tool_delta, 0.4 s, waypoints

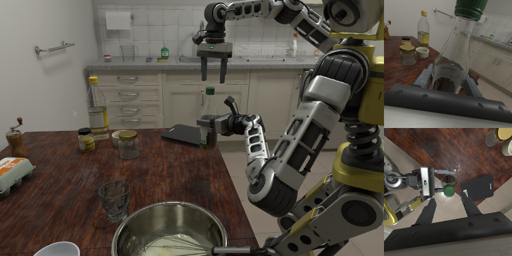R 75 185 916, -1 100 0, -85 -1 52, 60. L 58 341 922, -66 17 73, 74 0 67, 64. Camera 1261, 0 38 93, 100 -1 0

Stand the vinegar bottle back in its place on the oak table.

R458479459 L504454513511500498490
